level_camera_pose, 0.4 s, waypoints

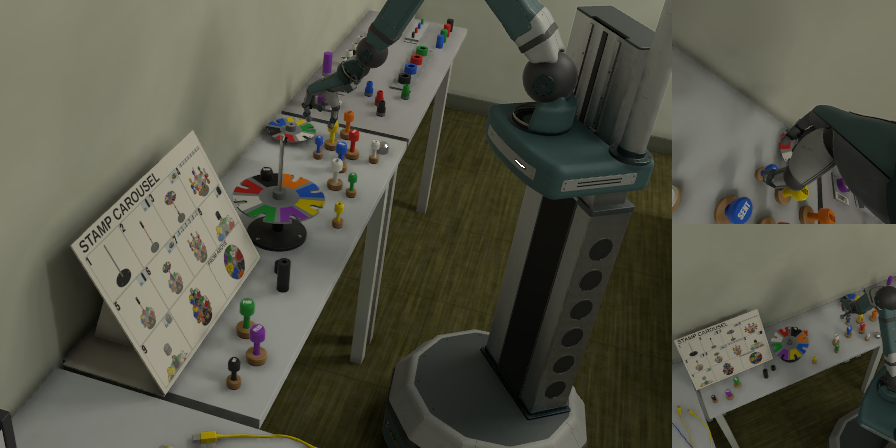R 41 946 1881, 0 100 0, -89 0 46, 29, tips 15 16 124, 15 77 125, 6 44 74. Base. Camera 1071, 5 55 83, 100 -9 0
R510737720500600500411500546029t500500500i500500500m500500500 B500500500

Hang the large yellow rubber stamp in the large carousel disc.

R521740743500600500421500561029i500501500
